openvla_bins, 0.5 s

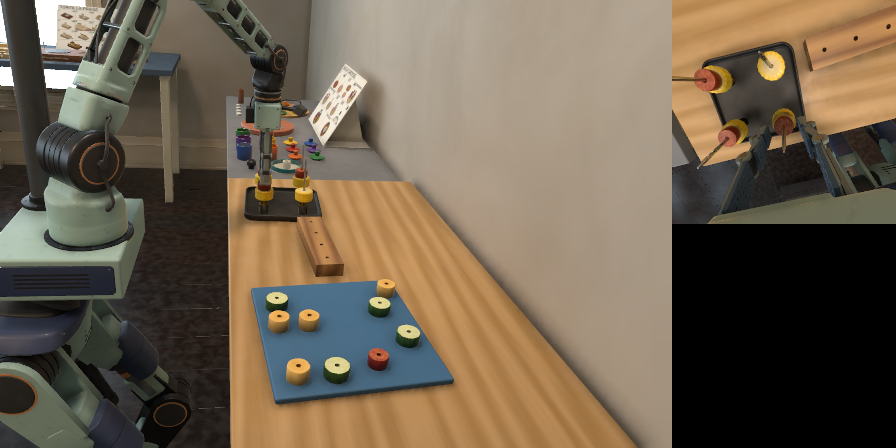R -179 -129 1350, -9 90 42, 17 43 -89, 48. Base. Camera 578, 9 -90 -42

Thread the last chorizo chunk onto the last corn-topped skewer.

150 82 67 128 128 128 89 128 128 128
